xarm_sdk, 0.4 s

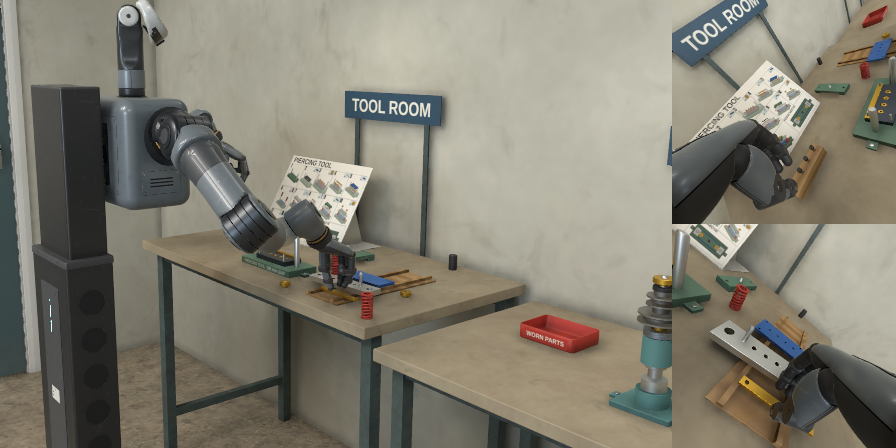R 465 -259 843, 6 0 -100, 100 0 6, 18, tips 17 30 124, 25 64 125, 6 64 125, -13 40 66. L 570 390 1013, -1 0 -100, -89 46 0, 18, tips 17 -30 123, 25 -64 124, 6 -64 125, -13 -40 67. Base. Camera -763 -1735 1393, 63 75 -20, 77 -64 1
right.set_servo_cartesian([464.8, -259.2, 842.7, 176.3, 0.2, 90.0])
right.set_gripper_position(156)
right.move_thumb(17.1, 29.9, 123.9)
right.move_index(25.0, 64.0, 125.3)
right.move_middle(5.6, 63.9, 124.8)
right.move_ring(-13.1, 40.1, 66.4)
left.set_servo_cartesian([569.7, 390.1, 1013.2, 179.8, -0.3, -117.6])
left.set_gripper_position(157)
left.move_thumb(16.6, -29.9, 123.4)
left.move_index(25.1, -64.1, 124.4)
left.move_middle(5.6, -64.1, 124.6)
left.move_ring(-13.1, -40.1, 66.6)
base.move(0.0, 0.0, 0.0)

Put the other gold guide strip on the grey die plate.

right.set_servo_cartesian([465.8, -258.3, 825.1, 176.3, 0.2, 90.0])
right.set_gripper_position(0)
right.move_thumb(17.1, 34.1, 123.5)
right.move_index(23.8, 54.9, 124.9)
right.move_middle(5.6, 56.4, 124.7)
right.move_ring(-13.1, 40.1, 66.5)
left.set_servo_cartesian([569.9, 390.1, 1013.2, 179.8, -0.3, -117.6])
left.move_thumb(16.8, -30.0, 123.4)
left.move_index(24.5, -63.5, 124.4)
left.move_middle(5.6, -64.2, 124.5)
left.move_ring(-13.2, -40.2, 66.0)
base.move(0.1, 0.0, 0.0)
